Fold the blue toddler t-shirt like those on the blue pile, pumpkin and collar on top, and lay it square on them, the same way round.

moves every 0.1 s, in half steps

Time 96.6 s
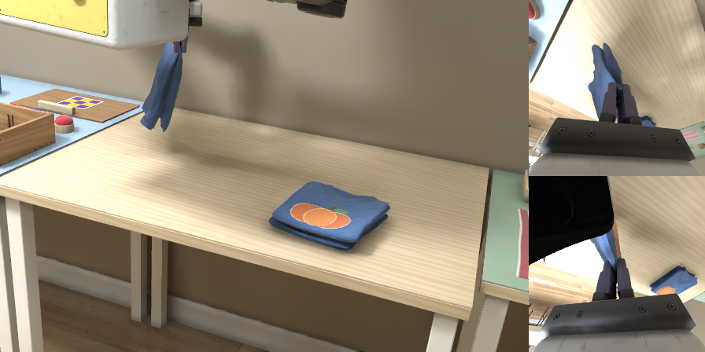C522 R458567601500600500597500523006e535525574 L450567632500600500597500523007e373501653

B501498483
B500499471
B500499461
B500500453
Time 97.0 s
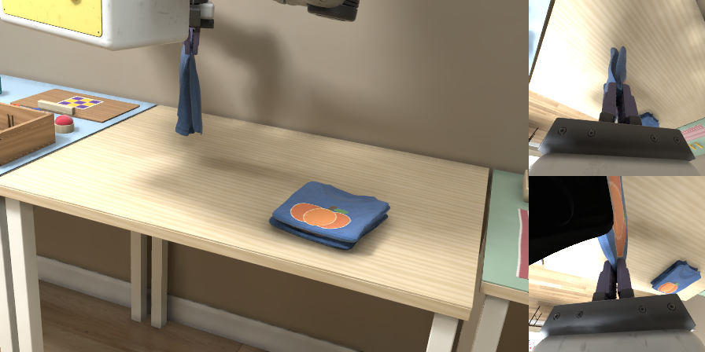C522 R466567598500600500599500514006e539525566 L461567629500600500599500514007e384501657

B500500444
B500501436
B500500430
B500500425
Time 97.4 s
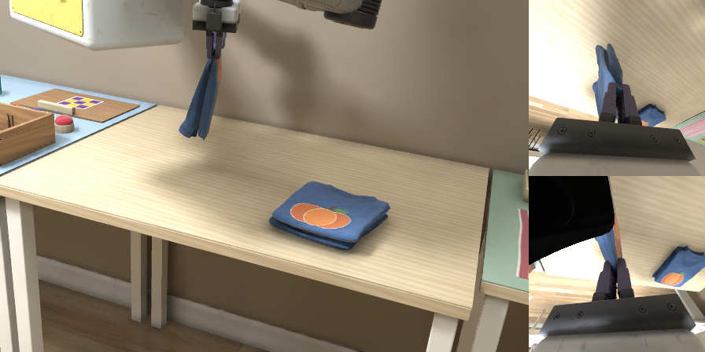C522 R480567590500600500600500496006e546525545 L481567622500600500600500495007e410501663

B500500421
B500500418
B500500417
B500500417
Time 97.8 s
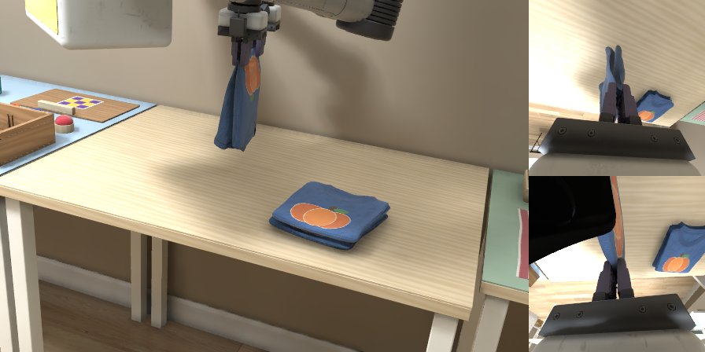C522 R495567576500600500596500472006e548525517 L504567606500600500596500472007e444501663

L500500500500502500500 B500500419
B500500423
B500500427
B500500432
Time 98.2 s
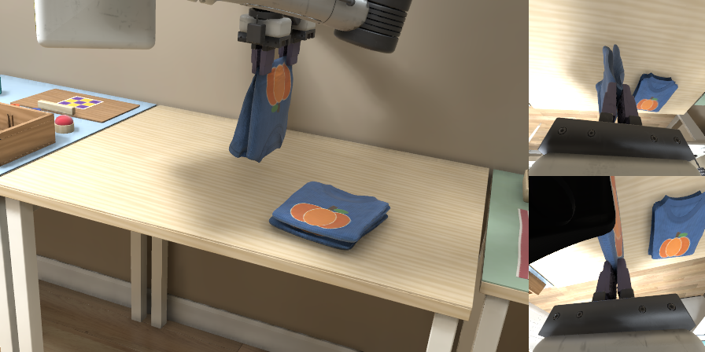C522 R506567560500600500587500452006e545525490 L521567588500600500587500450007e476501656

B500500438
B500500446
R500500500498502500500 B500500456
B500500465
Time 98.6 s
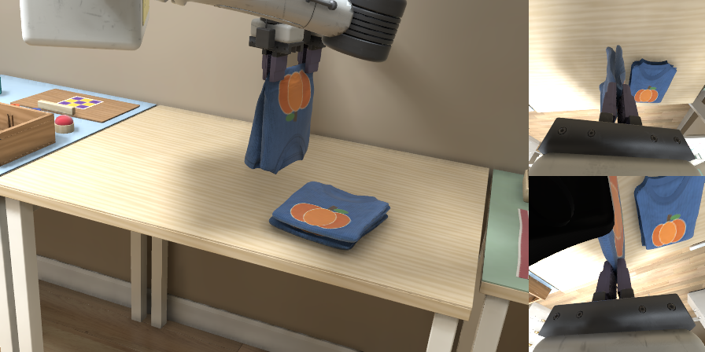C522 R511567548500600499579499439006e538525472 L530567573500600500578500438007e497501647

B500500475
B500500486
hold
hold
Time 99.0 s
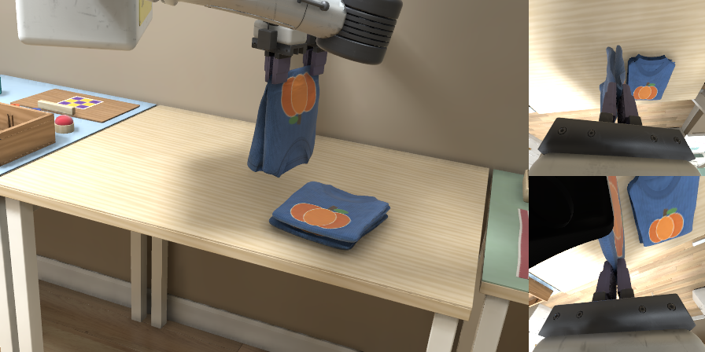C522 R512567545500600499577499436006e536524467 L532567570500600500576500435007e504501643

B500500500
hold
hold
hold
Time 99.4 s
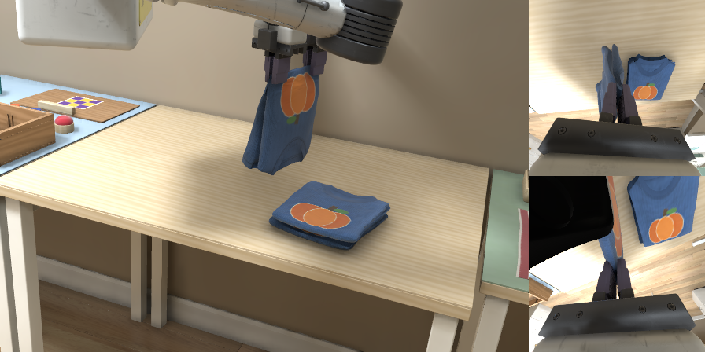C522 R512567545500600499577499436006e536524467 L532567570500600500576500435007e504501643

hold
hold
hold
hold
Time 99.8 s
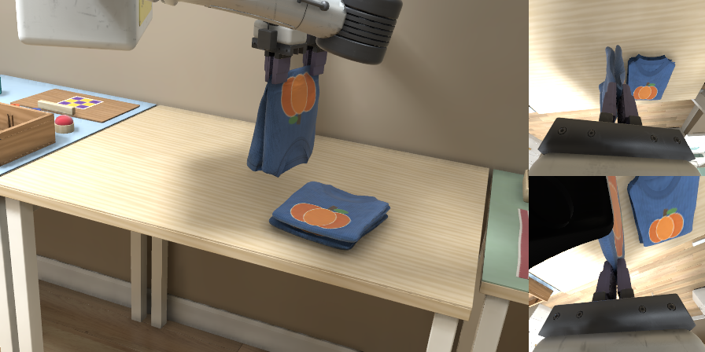C522 R512567545500600499577499436006e536524467 L532567570500600500576500435007e504501643

hold
hold
hold
hold
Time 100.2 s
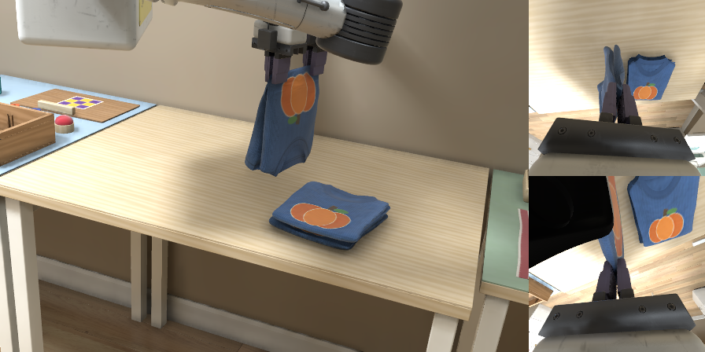C522 R512567545500600499577499436006e536524467 L532567570500600500576500435007e504501643

hold
hold
hold
hold
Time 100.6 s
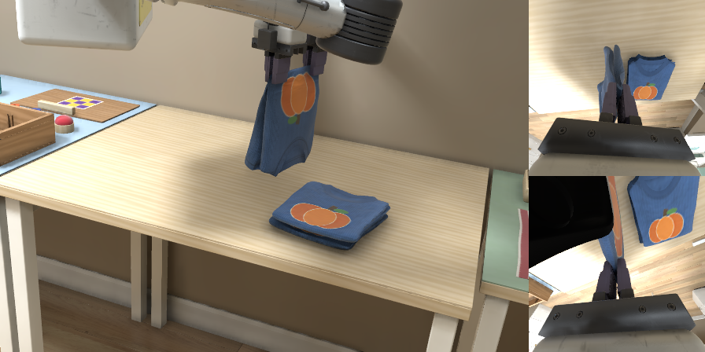C522 R512567545500600499577499436006e536524467 L532567570500600500576500435007e504501643

hold
hold
hold
hold
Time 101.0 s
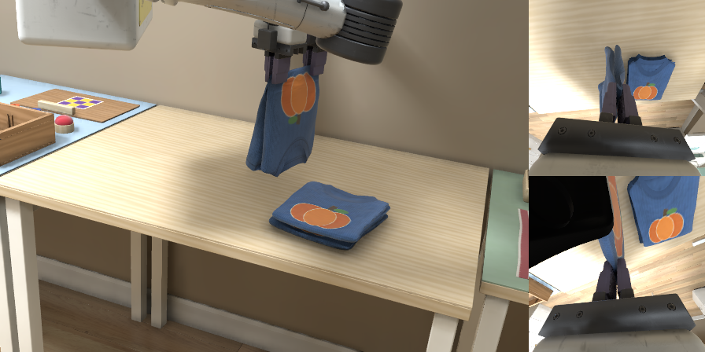C522 R512567545500600499577499436006e536524467 L532567570500600500576500435007e504501643

hold
hold
hold
hold
hold
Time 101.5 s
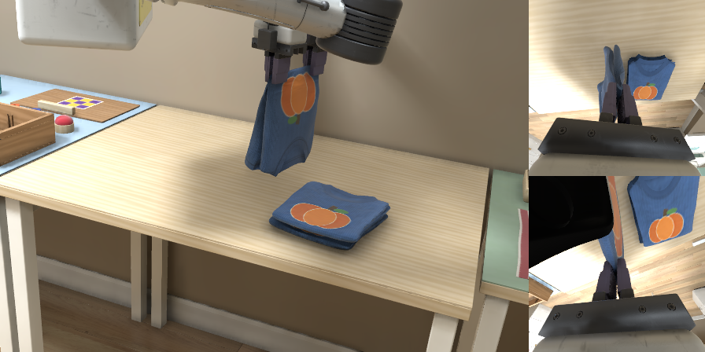C522 R512567545500600499577499436006e536524467 L532567570500600500576500435007e504501643

hold
hold
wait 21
R506500500500494500500 L502500502500494500500
R514500502502488500500 L506500506500488500500
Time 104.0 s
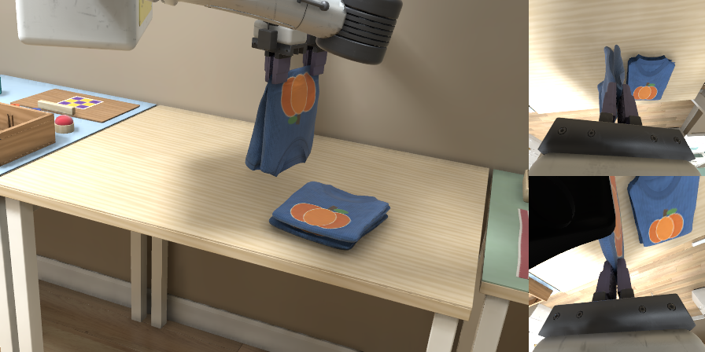C522 R512567545500600499578499437006e536524467 L532567570500600500577500436007e504501644

R520500502502488500500 L508500510500486500500
R522500501500488500500 L510498510500486500500
R524500501500486500500 L510498512500486500500
R526500501500484500500 L510500512500484500500
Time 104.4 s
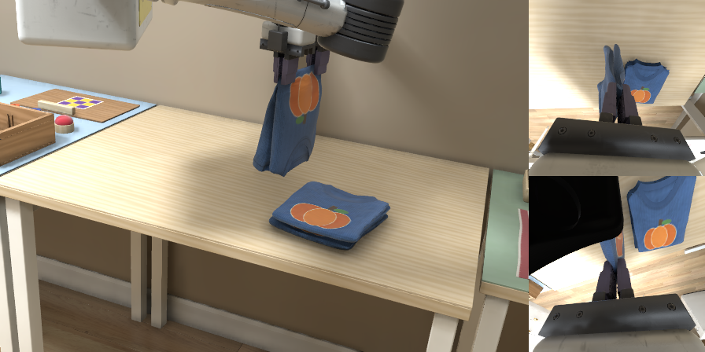C522 R516567545500600500583500444006e536524466 L534567571500600500583500444007e503501645

R528500501500482500500 L512500512500482500500
R530500501500480500500 L512500512500480500500
R534500503500480500500 L514500514500480500500
R536500503500478500500 L512502514500478500500
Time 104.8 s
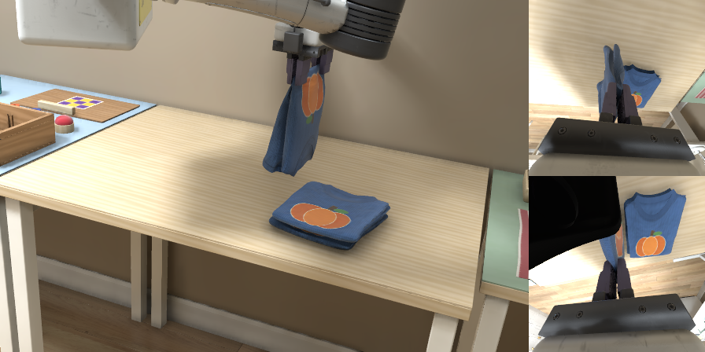C522 R523567546500600500590500457006e536522465 L537567574500600500590500457007e502502646

R536502505500476500500 L512502514500476500500
R538502503500476500500 L514500514500476500500
R540502503500474500500 L514500514500474500500
R542500503500474500500 L514502512500474500500
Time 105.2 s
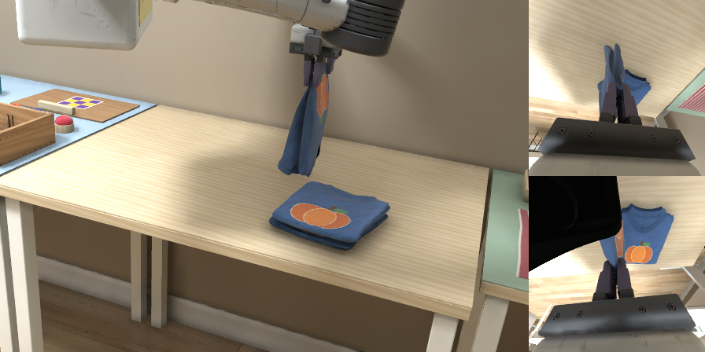C522 R530567546500600500596500471006e537521465 L539567577500600500596500471007e501502647

R542500505500472500500 L512502510500472500500
R542502505500472500500 L512502508500472500500e500496500
R542502503500472500500 L512502508500470498500e500494500
R542502503502470500500 L512502506500470498500
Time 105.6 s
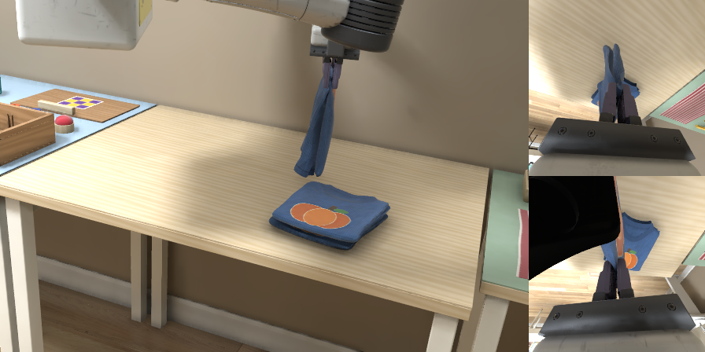C522 R540568547500600500600500494006e537520466 L542568579500600500600500494007e500502647

R542502503502470498500 L510502502500470500500
R542502501500470498500 L508502500500470500500
R542502499500470500500 L508502496500470500500
R540504499500470500500 L508502494500470500500
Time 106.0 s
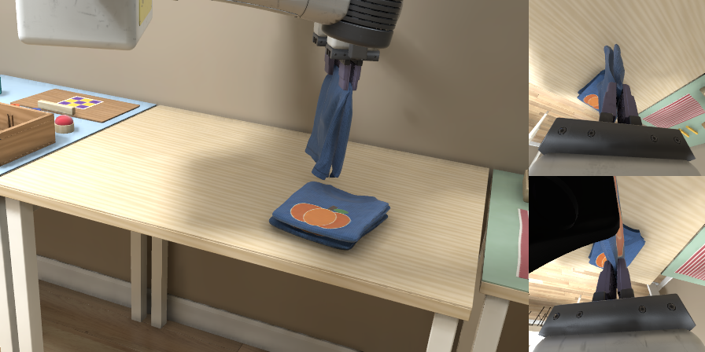C522 R548568548500600500599500513006e537519467 L544568579500600500599500513007e501502646

R538504497500470500500 L506504490500470500500
R536502497500470498500 L504504490500470500500
R536504497500470498500 L504504488500470500500
R534504499500470500500 L504504486500470500500
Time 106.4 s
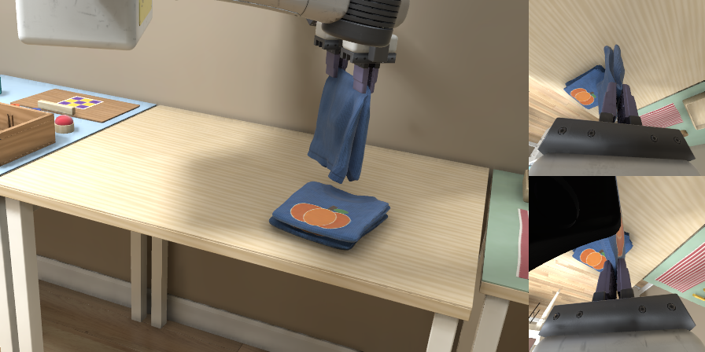C522 R557569547500600500593500536006e537519468 L545569577500600500593500537007e503503644

R532506499500470500500 L504504486500472500500
R530506499500472500500 L506506486500472500500e510498490
R530506499500474500500e500494510 L506506486500472500500e512498488
R530506501500474500500e500492512 L506506486500474500500e514500490
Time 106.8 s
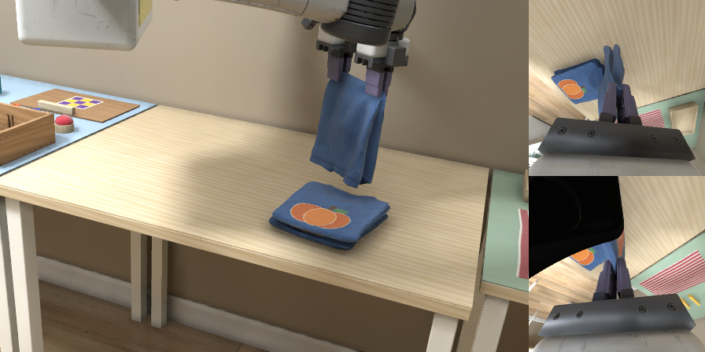C522 R563570547500600500584500555006e537518470 L546570574500600500583500555007e505504642

R528506503500474498500 L504506486500476500500
R524508503500474498500 L504508484500476500500
R522508501500476500500 L504508484500476500500
R522508501500478500500 L504508486500476500500
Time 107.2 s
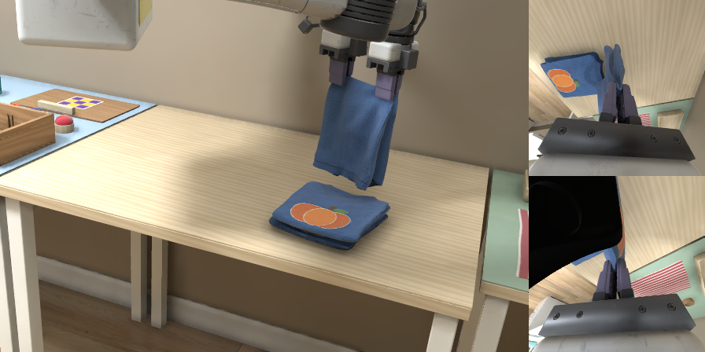C522 R569572548500600500572500569006e536518473 L547572571500600500572500569007e508505639

R520506504500480500500 L504508486500478500500
R518506504500480500500 L504508486500480500500
R516506502500480500500 L504506488498482500500
R516506502500482498500 L504506488498482500500
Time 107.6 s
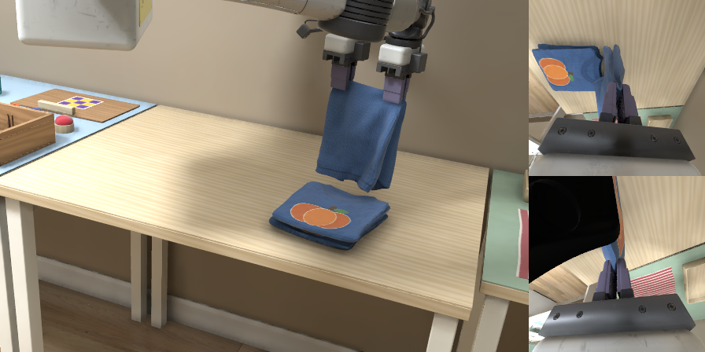C522 R573573548500600500561500579006e536519476 L548573568500600500561500579007e509506637

R514506504500484498500 L504506490500484500500
R512506504500484500500 L504506490500486500500
R510506504500486500500 L502504490500486500500
R508504502500488500500 L502504492500488500500
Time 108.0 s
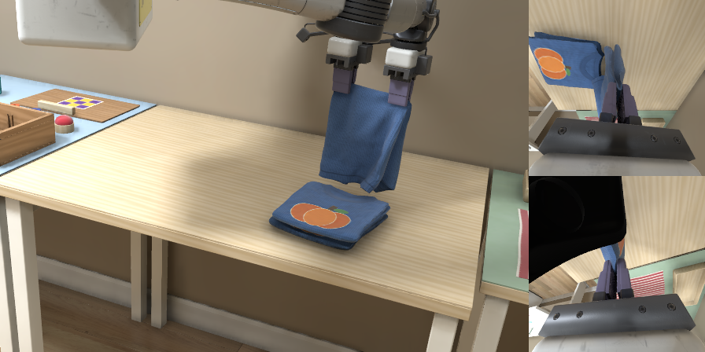C522 R575574549500600500552500585006e535519479 L549574566500600500552501585007e511507635

R508504500500490500500 L502504492500490498500
R506504502500492500500 L502504494500492498500
R504502502 L502502496500494500500
R502500500500498500500
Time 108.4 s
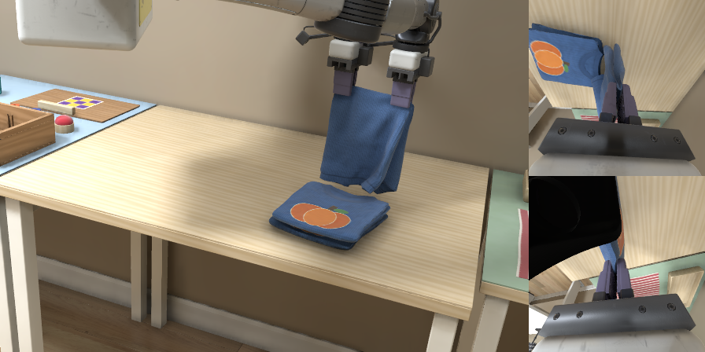C522 R577575550500600500547500588006e535520480 L549575565500600500547500588007e511508634

R500500500
hold
hold
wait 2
L500498498
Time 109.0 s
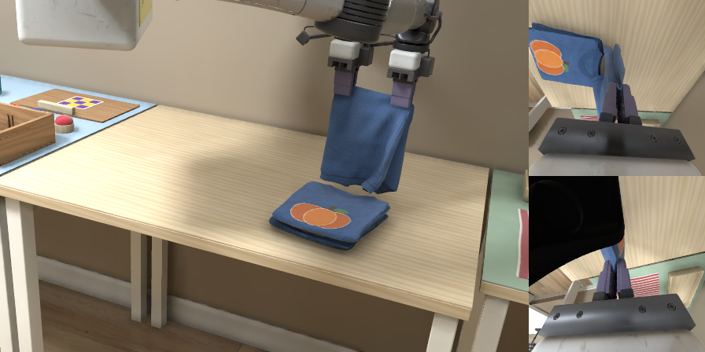C522 R577575550500600500547500588006e535520480 L549575565500600500547500588007e511508634

hold
hold
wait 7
R502492500 L500494502
R502486500 L500488502
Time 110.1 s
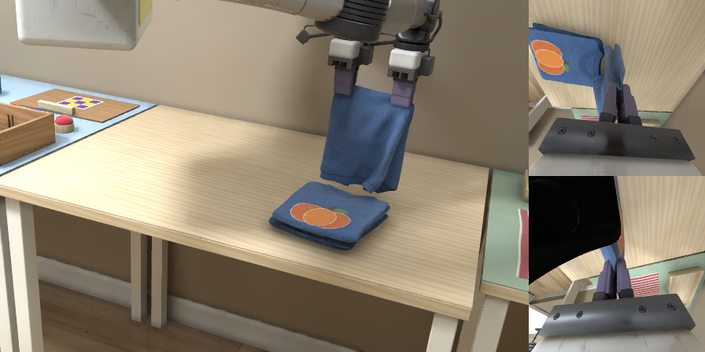C522 R577574550500600500547500588006e535520480 L549574564500600500547500588007e511508634

R502480502502498500500 L502480504
R502478504 L502478504
R504478506e498494502 L504478506e498482502
R506480508e500484512 L504482510
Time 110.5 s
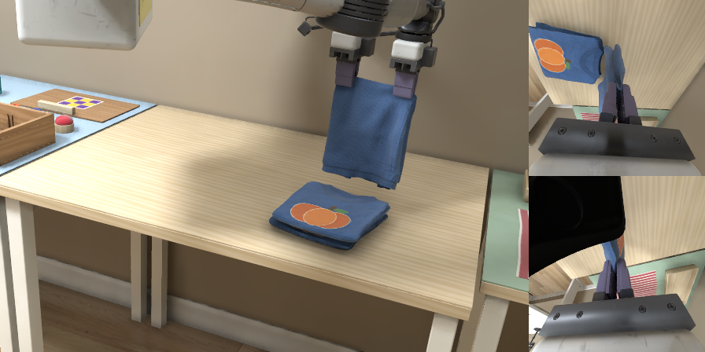C522 R577570550500600501547499588006e535518480 L550570565500600500547500588007e511505635

R506488510 L506488512
R506492512 L506494514
R506498514 L508496514
R508498516 L508498514
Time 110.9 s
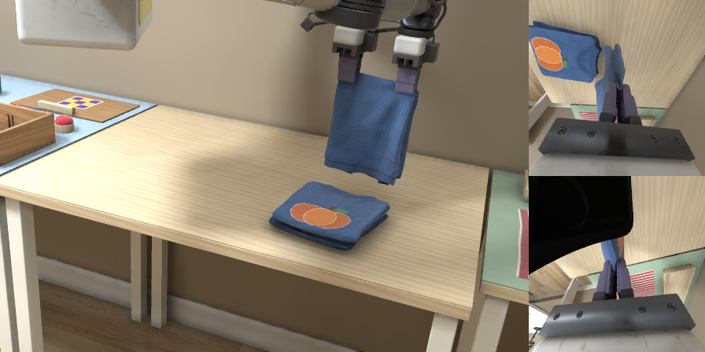C522 R579569553500600501547500588006e535516484 L551569568500600500547500588007e510504636

R508498514 L506498512
R506498510 L504498510
L502500506
hold
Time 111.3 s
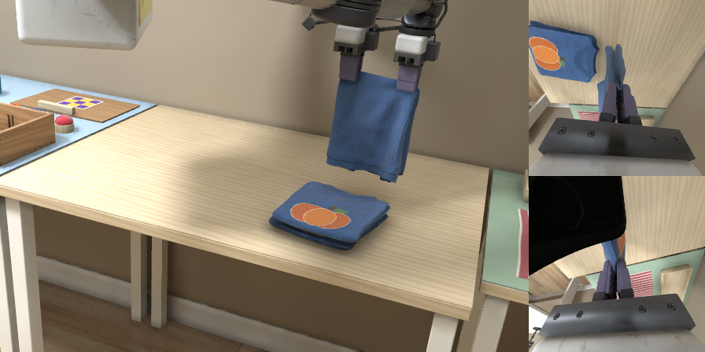C522 R580568555500600501547500588006e534516487 L552568570500600500547500588007e509504637

hold
hold
hold
hold
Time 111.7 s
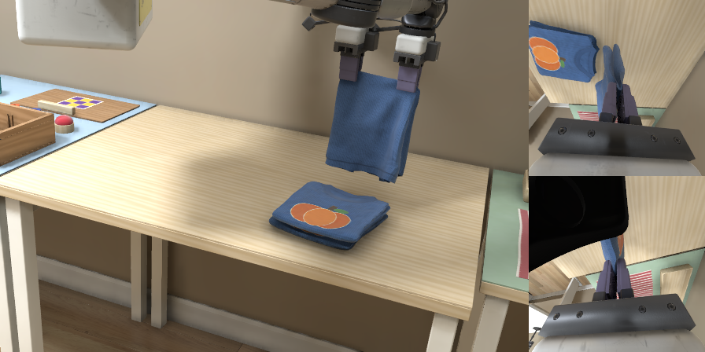C522 R580568555500600501547500588006e534516487 L552568570500600500547500588007e509504637

hold
hold
hold
hold
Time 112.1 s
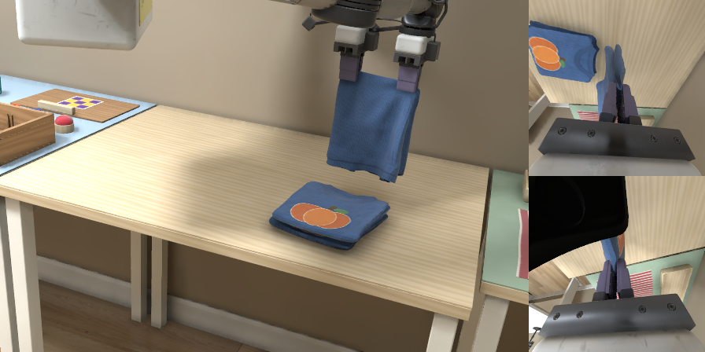C522 R580568555500600501547500588006e534516487 L552568570500600500547500588007e509504637

hold
hold
hold
hold
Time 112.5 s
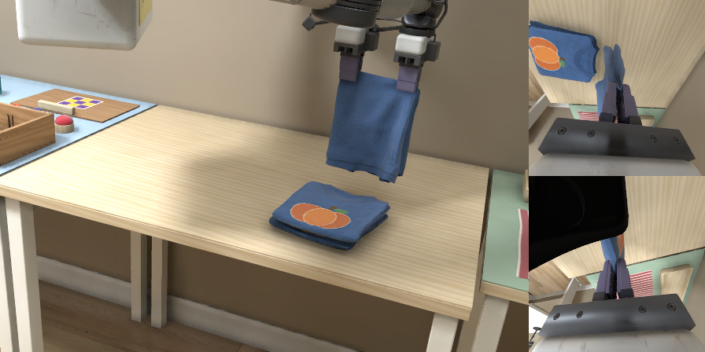C522 R580568555500600501547500588006e534516487 L552568570500600500547500588007e509504637

hold
hold
hold
hold
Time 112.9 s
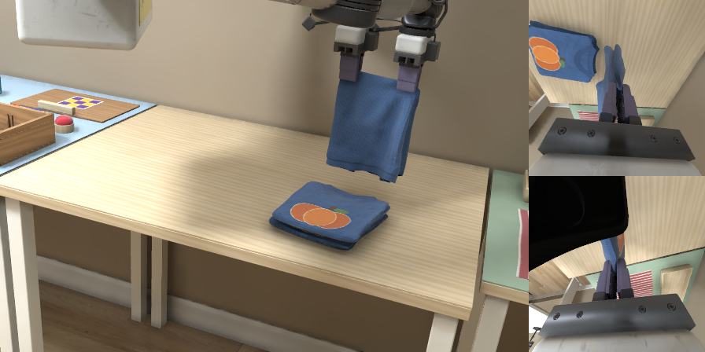C522 R580568555500600501547500588006e534516487 L552568570500600500547500588007e509504637

hold
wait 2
R500508500498500500500 L502506500
R502514500 L502512498502500500500
R500520500 L500518498
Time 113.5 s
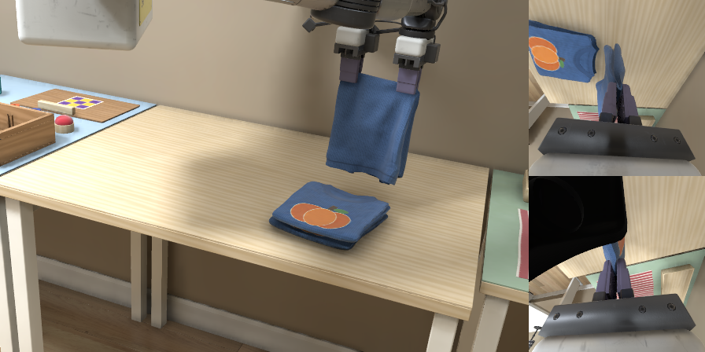C522 R580570555500600500547500588006e534516488 L552570570500600500547500588007e509504637

R500520498 L498520498
R498524498 L498524498
R498524498 L498524498
R498522496 L498522496
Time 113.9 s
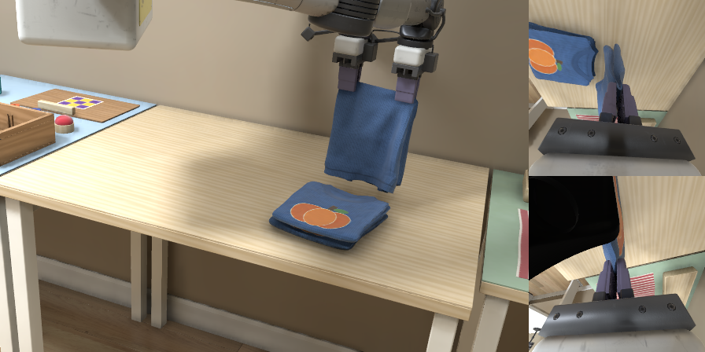C522 R580575555500600500547500588006e533519488 L552574570500600501547499588007e510507636

R498520494 L498520494
R496518494 L498516494
R496512490 L496512492
R492508484502500498500 L492508484
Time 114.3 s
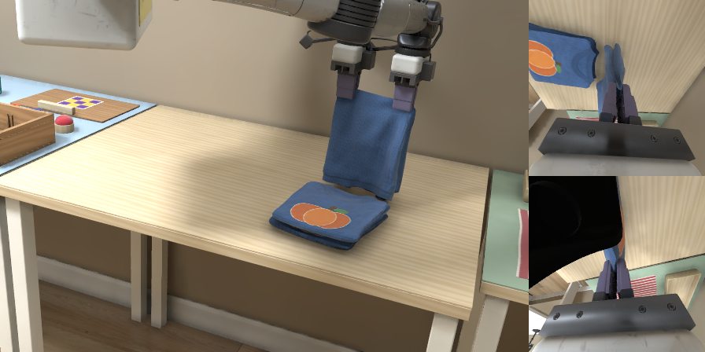C522 R579578553500600500547500588006e533521486 L551578568500600501547499588007e511509635

R489506476 L487506476502500498500
R483506470504500498500 L483504468504500498500e515496478
R481504466506500498500 L481504466506500498500e519494472
R481504464506500498500e509500440 L481504464506498498500
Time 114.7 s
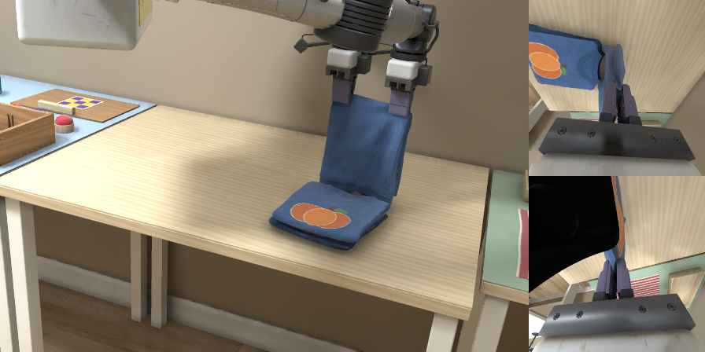C522 R576579547502600503547497588006e535523475 L548579562501600503547497588007e513509631

R481504464506500498500e507494444 L481504464506498498500
R483504466506500498500e503498446 L483504468506500496500
R483506468506500498500 L483508468506500496500
R481506468508498496500 L481506468506500496500
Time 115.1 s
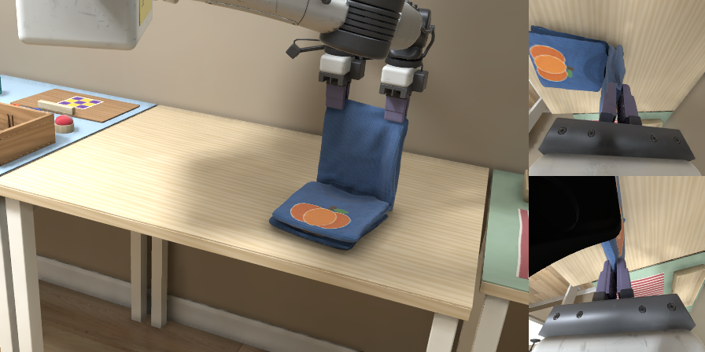C522 R573580541504600506547493588006e536523464 L545580556503600507547492588007e517509625

R481506468508498496500 L483506468508500496500
R483506468508500496500 L483506468508500496500
R485506470508500496500 L483506470508500496500
R485508472508500496500 L483508472508500496500
